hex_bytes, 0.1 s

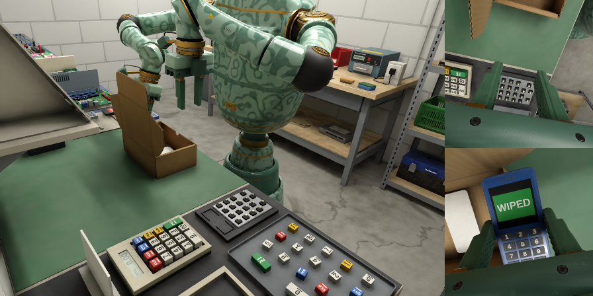R -253 404 949, -23 96 -19, -65 -1 76, 57. L -68 264 728, -1 100 1, 75 0 66, 40. Base. Camera 504, 3 47 88, 100 -5 0

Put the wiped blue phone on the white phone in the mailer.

8026D47FC800800800914800800800800800800A3A800800800
